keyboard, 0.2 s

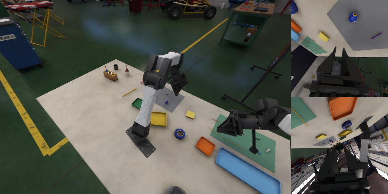R 370 528 289, -74 56 37, -57 -24 -78, 22. L 207 555 572, 44 85 -28, 0 31 95, 20. Camera 647, 0 72 70, 100 0 0

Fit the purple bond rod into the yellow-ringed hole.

R> f1 i11 q9 l6 x10 L> a12 f5 w25 i6 e5 j2
